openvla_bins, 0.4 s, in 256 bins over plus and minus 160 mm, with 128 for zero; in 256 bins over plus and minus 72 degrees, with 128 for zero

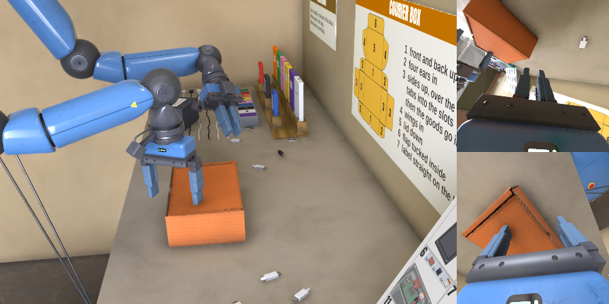R -109 84 1023, 7 91 40, -91 -10 40, 94. L 9 -54 1211, 29 85 -44, 84 0 55, 17. Base. Camera 557, -6 -92 -40

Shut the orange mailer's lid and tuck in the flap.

128 128 129 128 128 129 255 80 100 198 106 97 129 58 128 128 128
